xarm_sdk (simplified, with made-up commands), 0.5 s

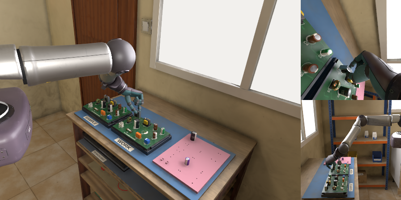R 597 290 889, 17 -47 -87, 94 34 0, 2, tips 15 34 124, 16 58 125, 7 44 66, -10 42 59, -21 40 54. Camera 215 -527 1407, 43 78 -45, 89 -46 6
arm.set_servo_cartesian([597.1, 290.2, 889.1, -179.9, 30.1, 109.9])
arm.set_gripper_position(18)
arm.move_thumb(15.3, 33.9, 123.9)
arm.move_index(16.0, 57.9, 125.5)
arm.move_middle(6.7, 44.1, 66.2)
arm.move_ring(-9.7, 41.6, 59.1)
arm.move_little(-21.3, 40.4, 53.6)

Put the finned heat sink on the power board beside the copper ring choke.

arm.set_servo_cartesian([600.4, 284.8, 883.0, -179.6, 29.9, 108.5])
arm.set_gripper_position(0)
arm.move_thumb(16.0, 39.3, 122.3)
arm.move_index(16.7, 52.8, 123.9)
arm.move_middle(6.6, 43.7, 65.9)
arm.move_ring(-9.8, 41.8, 59.0)
arm.move_little(-20.9, 40.4, 53.6)
